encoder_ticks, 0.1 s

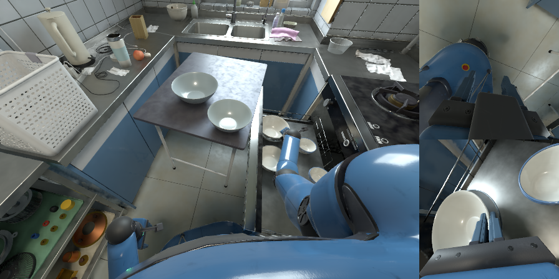R joints 42 29 54 0 -40 -147, 581 -668 91, 51 -46 -72, -85 -36 -38, 8. L joints 3 -34 139 0 -104 73, 230 222 127, 2 0 -100, 97 -26 2, 60. Torso joints 375. Base. Head -15 53. Camera 102 -19 878, 58 -16 -80, -26 -97 0
2528,2382,2662,2052,1596,372,8,2077,1664,3630,2049,862,2874,60,375,0,0,2048,1878,2651

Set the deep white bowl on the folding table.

2530,2376,2685,2056,1582,367,0,2078,1664,3630,2049,862,2874,60,375,0,0,2048,1878,2651
